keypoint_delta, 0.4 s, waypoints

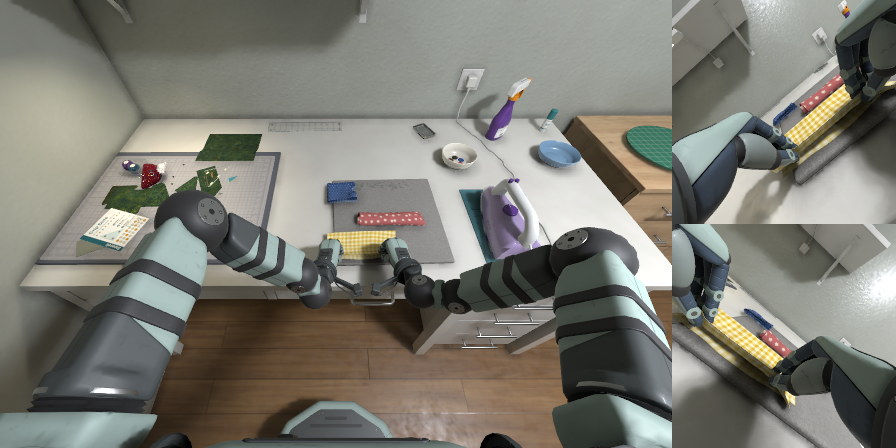R 130 664 414, -22 87 44, 0 -45 89, 0, tips 12 34 105, 18 44 106, 3 43 105, -10 42 102. L 9 664 410, 24 87 42, 1 44 -90, 0, tips 12 -35 105, 18 -44 106, 3 -43 106, -11 -42 102. Base. Head 0 52. Camera 817, 0 79 61, 100 0 0

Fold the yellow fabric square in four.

R499497494501502496501497505t501495498i499506499m500506500r500507500 L499497493501502495501498504t501504497i499496497m500496499r500494500 B500500500
